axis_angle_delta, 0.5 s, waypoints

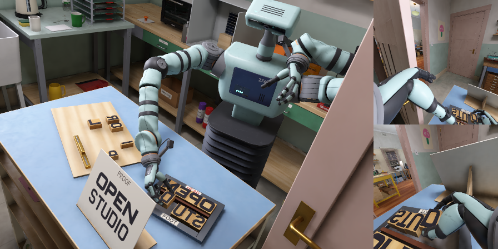R 675 -60 54, 4 81 -59, 100 -5 0, 31, tips 12 9 105, 12 66 105, 5 38 53. L 458 121 412, 52 -51 -69, -76 -64 -10, 81, tips 13 10 103, 18 -89 104, 3 -89 105. Base. Camera 1283 205 771, -78 -31 -55, -45 88 15

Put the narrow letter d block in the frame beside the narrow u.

right position: 0.2 1.5 -1.6; rotation: 0.83 0.09 -0.56 0.6; gripper: 1.5; thumb: 0.1 1.5 -0.2; index: 0.1 -1.5 -0.2; middle: 0.0 0.0 0.0
left position: 0.0 0.1 0.0; rotation: 0.81 0.51 -0.27 0.2
base: 0.0 0.0 0.0
